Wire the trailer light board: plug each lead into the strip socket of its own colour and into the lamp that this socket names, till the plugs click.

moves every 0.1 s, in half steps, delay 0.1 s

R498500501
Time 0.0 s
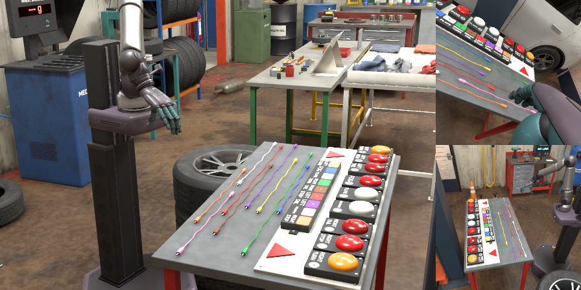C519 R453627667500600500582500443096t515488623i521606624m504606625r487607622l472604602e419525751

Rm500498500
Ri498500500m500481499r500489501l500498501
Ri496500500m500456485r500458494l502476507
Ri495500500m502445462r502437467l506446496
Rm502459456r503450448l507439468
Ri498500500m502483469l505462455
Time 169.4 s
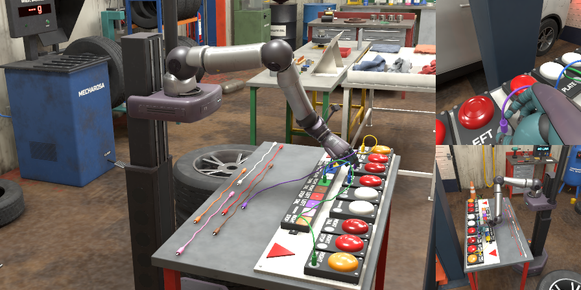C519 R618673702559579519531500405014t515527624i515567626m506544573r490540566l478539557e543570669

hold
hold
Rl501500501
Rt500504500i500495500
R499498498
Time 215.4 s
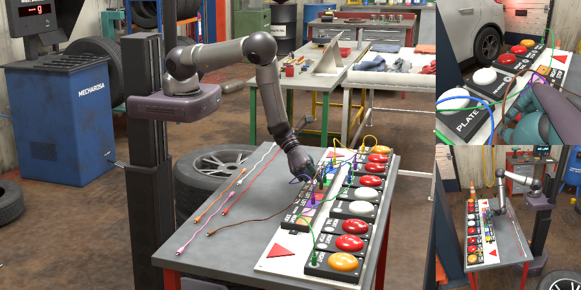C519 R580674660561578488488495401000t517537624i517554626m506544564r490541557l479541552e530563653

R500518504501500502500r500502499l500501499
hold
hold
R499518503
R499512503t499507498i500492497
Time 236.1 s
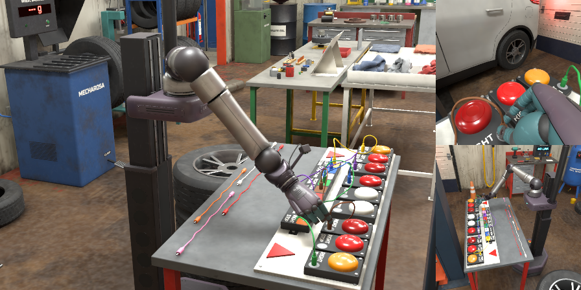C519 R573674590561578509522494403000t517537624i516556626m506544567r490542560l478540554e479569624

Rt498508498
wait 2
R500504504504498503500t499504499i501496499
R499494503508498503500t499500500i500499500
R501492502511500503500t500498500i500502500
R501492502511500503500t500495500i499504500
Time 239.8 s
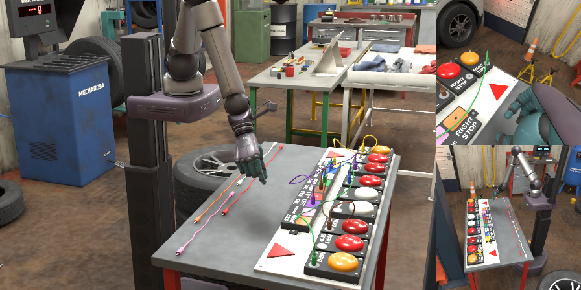C519 R531651618533594496478504402013t515528625i515566625m507544574r490540565l479539560e490519655

R525514651511536526500e605496570
R526516653513532525500e590504557
R526516653515532524500e578514543
R525518651515530521500
R527518650515530521500
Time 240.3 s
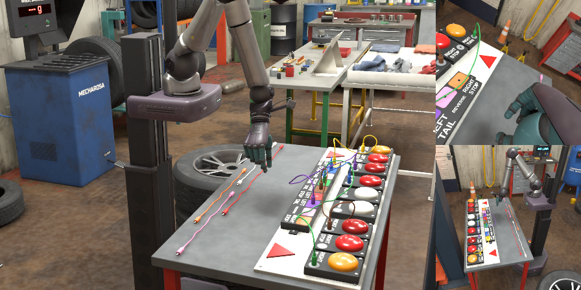C519 R535654647517599497455505411013t515528625i515566625m507544574r490540565l479539560e508519666

R527518650516530519500
R529518649516530519500
R529518649518530518500
R528518647518530518500
R528518647519528515500
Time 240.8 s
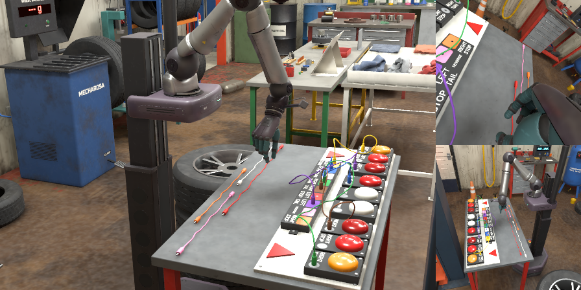C519 R541657677505600505437507423013t515528625i515566625m507544574r490540566l479539560e521527671

R527518646519528515500
R527518646518528513500
R526518644520528512500
R527520641520530512500
R527520641522530511500
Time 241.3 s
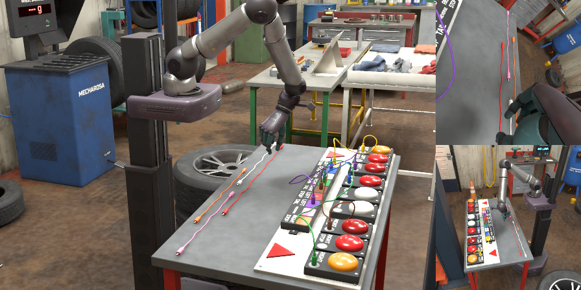C519 R546661706497598517422509438013t515528625i515566625m507544574r490540566l479539560e533538676

R526520639521530510500
R524520640522530509500
R524520640522530509500
R524522640524532508500e539580516
R524524638526534507500e536592504
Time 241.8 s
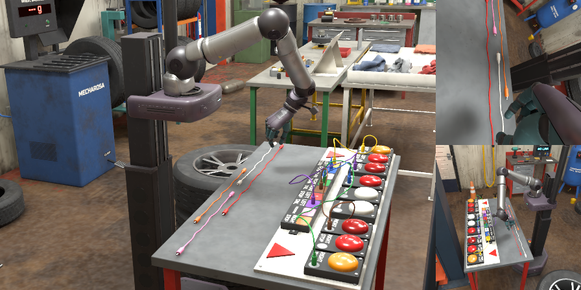C519 R552665735496595532410511457013t515528625i515566625m507544574r490540566l479539560e543551681

R524524638528534506500e531610491
R523524637527536504500e526620485
R524526636529538503500e521618494
R523528632530540501500e516606501
R522530626531542500500e509612495
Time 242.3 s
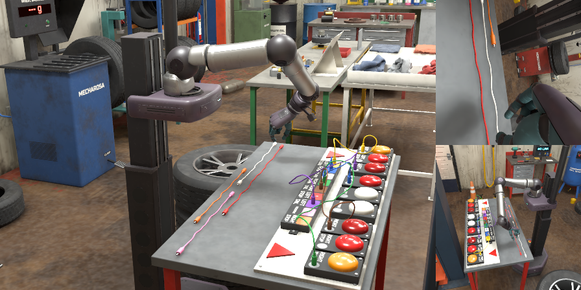C519 R558671764503587549402513483013t515528625i515566625m507544574r490540566l479539560e548573681

R518528614532542497500e502602490
R515528600534542496500e495594487
R511528584533542494500
R508524568532540493500
R502528548527534491500
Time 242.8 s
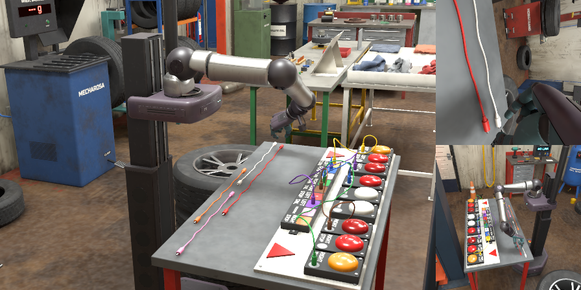C519 R562676784520575563402515514013t515528625i515566625m507544574r490540566l479539560e548591679

R500524531521526492500
R499516516512516494500
hold
hold
hold
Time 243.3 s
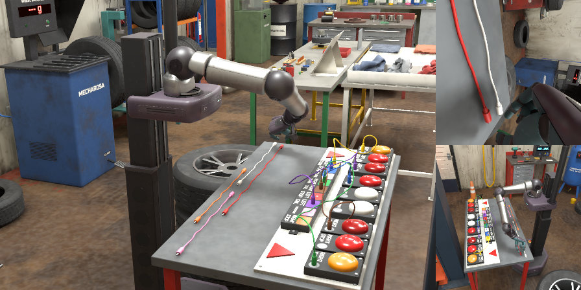C519 R562679789531568567405516527013t515528625i515566625m507544574r490540566l479539560e546597676

hold
hold
hold
R495498496
R495500496
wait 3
R497502499504502507500
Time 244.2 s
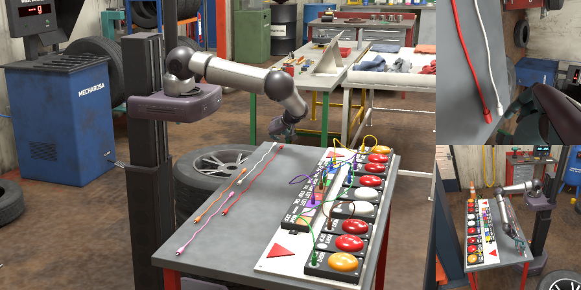C519 R562680788531568567405516527013t515528625i515566625m507544574r490540566l479539560e546597676

R496506497509506513500
R498512496514508522500e476568483
R498516496517510529500e465590480
R498522496519512533500e456606484
R498528496519512533500
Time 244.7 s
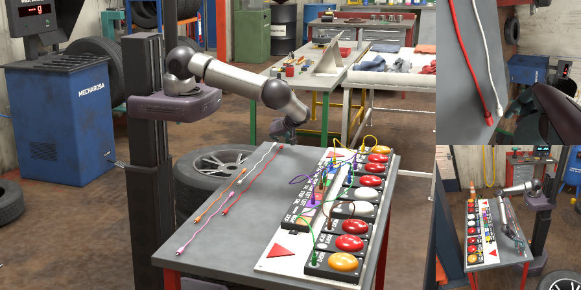C519 R562682788525566570405502532013t515528625i515566625m507544574r490540566l479539560e541610673

R495532496515510526500
R496532497e483544506
R497526499e495520507
R497518499
R497510499501500502500
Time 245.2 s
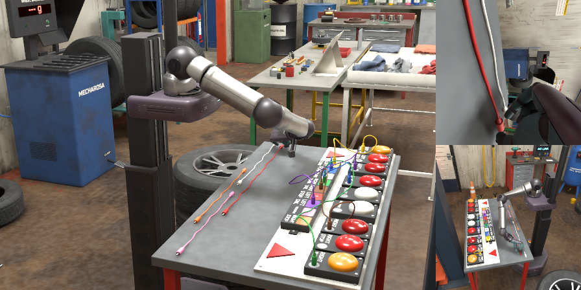C519 R562687788520564575408486536013t515528625i515566625m507544574r490540566l479539560e537619673

hold
Rt503500500
hold
Rt505499500
hold
R497504499t503504500i500495500
R497510499t503504501e504498507
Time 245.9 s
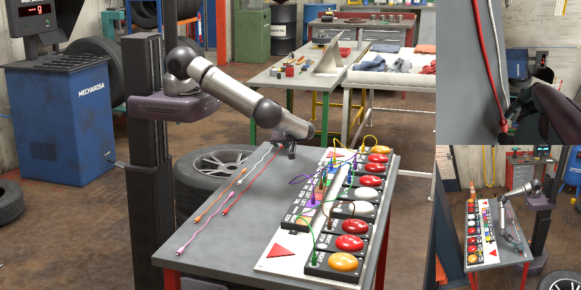C519 R562688788520563575408486536012t512528624i515566625m507544574r490540566l479539560e537620673

R497514499i500495500e506496508
Rt504504500i501495500e506496508
Rt505505500i500495500
Rt506505500i501494500
Rt505505501i501493500
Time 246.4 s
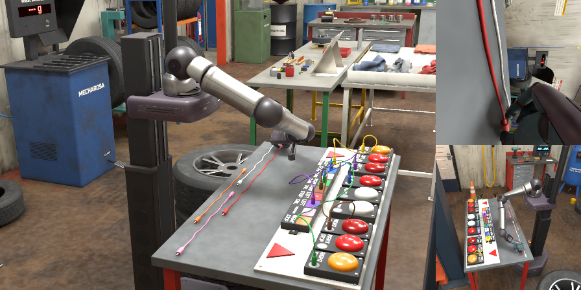C519 R562689788520563575408485536004t510534624i515560626m506544574r490540566l479539560e538619674

R498510501497500499500t505501500i501494499
R496504502t505509497i502488495m500500499r500500499l500500499
R496496502t507519493i504479491m500500497r500500497l500500497e497502499
R498484501t507525490i505472487l501500497e495504494
R500470500m500500497r500500497e489506488
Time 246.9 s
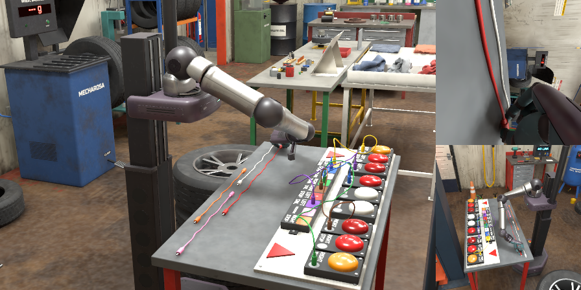C519 R561689788519563575408486536000t512536624i516558626m507544572r490540564l478539558e537619673

R499460498t505521492i504477490m500500497r500500497l501501497e493502486
R497458499t504514495i501486494m500500497e495494487
R497468499t505512497i502489496m500500497r500500497l500500498
R497480499m500500497r500501497l500500498
Rt504512496m500500497l500500498
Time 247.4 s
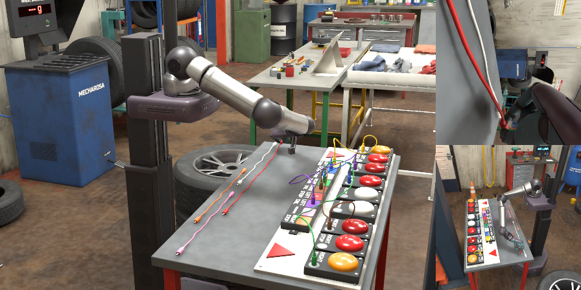C519 R562682788520564574408486536001t512535624i516557626m507544568r490540559l479540554e536619671

Rt503513496m500500497r500501498l500501498
hold
Rm500501497r499501498l500501499
R499496498
R502488495495494496500
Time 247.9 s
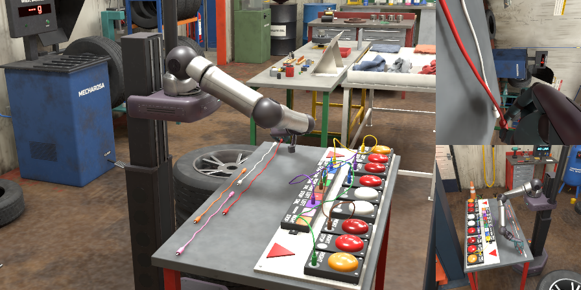C519 R562682788520564574408486536001t512535624i517557626m507545563r490542556l478541552e536618671

R506478490491488491500
R512470485485480483500
R518466482480474479500
R522464477477468476500
R527462473476466474500
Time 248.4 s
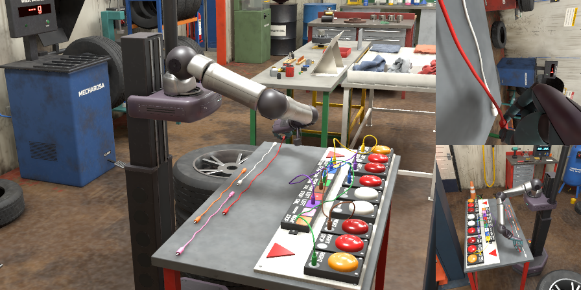C519 R564677785517569570403499524001t512535624i517557626m507545563r490542556l478541551e542608673

R529460469475466472500
R531458464475466472500
R535458459475466472500
R539458458475466472500
R543456456475466472500
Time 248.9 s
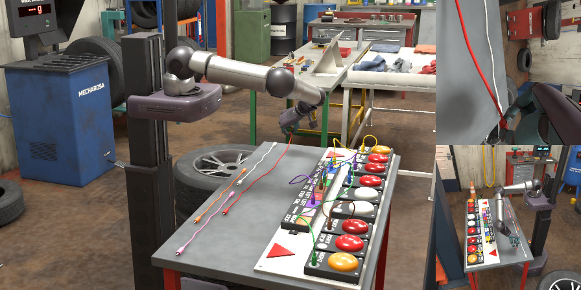C519 R571669778515578561402520499001t512535624i517557626m507545563r490542556l478541551e548592678

R543456453473466473500
R544456450473466473500t502513496r500501500l500501499
R545456448473466473500
R546458445475466472500
R548458444475466472500
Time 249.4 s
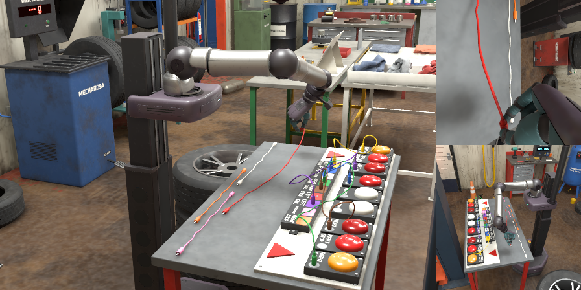C519 R581661767517585551411535472001t512535624i517557626m507545563r490543556l478542551e550578683

R549460441476466474500
R550460443473466473500
R550460441473466473500
R550462441473466473500
R551464438475466472500
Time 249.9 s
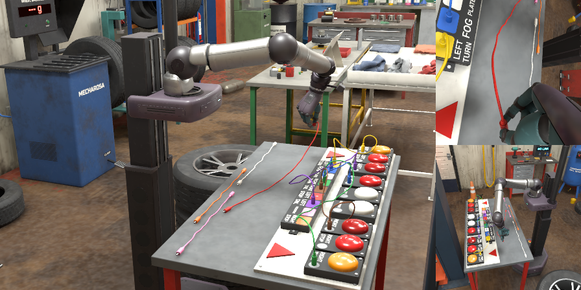C519 R592654756522589540428542445001t511535624i517557626m507545563r490543556l478542551e549566686

R550466439475466472500
R548468440475466472500
R547470442475466472500
R547476442473466473500
R545480443473466473500
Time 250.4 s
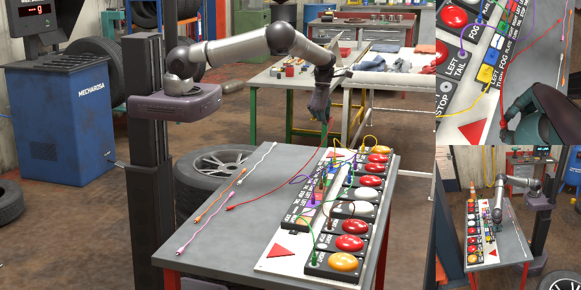C519 R602648743530590531452542423001t511535624i517557626m507545563r490543556l478542551e547558686

R543486444475466472500
R541492448475466472500
R539500449475466472500
R536508452475466472500
R535518455475466472500i501489496
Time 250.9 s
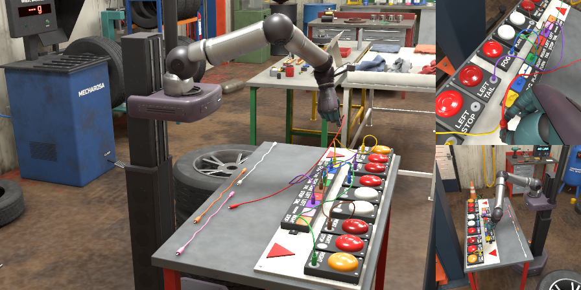C519 R612647733541588523479534408001t511535624i517557626m507545563r490543556l478542551e545553686

R534528460475466472500
R529540465475466472500
R527552470475466472500t503514495i502487495
R523566475475466472500
R520576478475466472500t503517494i503485494
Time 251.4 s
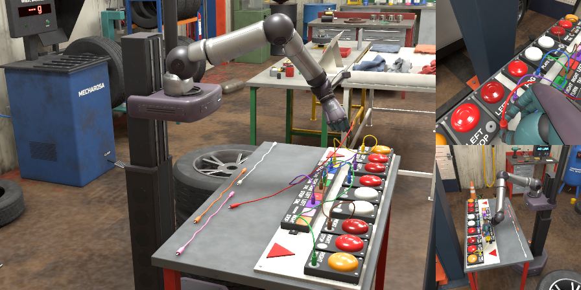C519 R619655725552583519507518402001t511535624i516557626m507545563r490543556l478542551e546554688

R515580486479472477500t503519493i503482493
R511580490485478483500t504521492i503480492
R507566496t505523491i503478491e518558513
R503550496495494496500t506521492i503480491
R501528497t507513497i501486495r500501499
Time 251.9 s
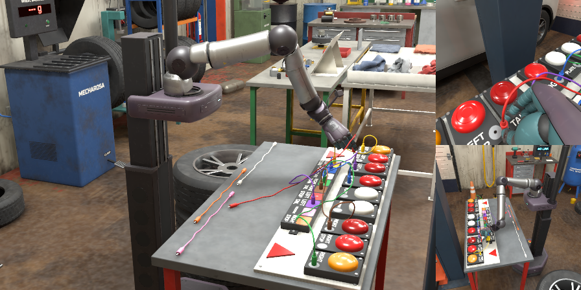C519 R622670724558579519522506403000t509536623i516556626m507545563r490543556l478542551e550565692

Rt507511497i502488495
Ri502488496
Rt505513496
hold
hold
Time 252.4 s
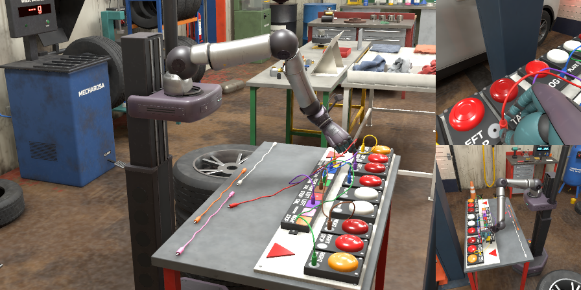C519 R622672724558579518523506403001t512535624i516557626m507545563r490544555l478542550e550566692

hold
hold
R504500503499500498500
R511502503496500497500
R519506506492500497500
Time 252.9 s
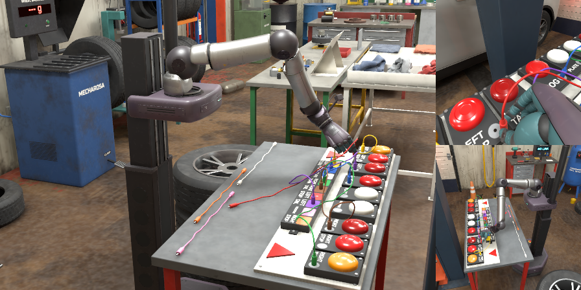C519 R623672724558579518523505403001t512535624i516557626m507545562r490544555l478542550e551567692

R522506504492500497500
R520508503493500499500
R515508503495500498500
R510508502
R504506500
